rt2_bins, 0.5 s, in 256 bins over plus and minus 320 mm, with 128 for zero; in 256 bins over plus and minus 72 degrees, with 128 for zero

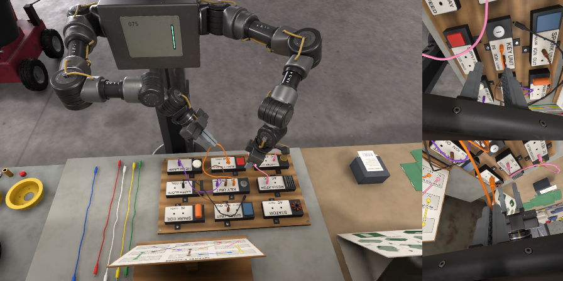R 510 210 314, 28 63 -72, -91 42 2, 2. L 532 352 208, -9 -22 -97, 91 -41 1, 29. Base. Camera 1060 174 1032, -61 3 -79, 5 100 0

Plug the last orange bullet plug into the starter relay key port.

0 119 141 136 138 122 142 254 124 127 152 121 131 127 95 128 128 128
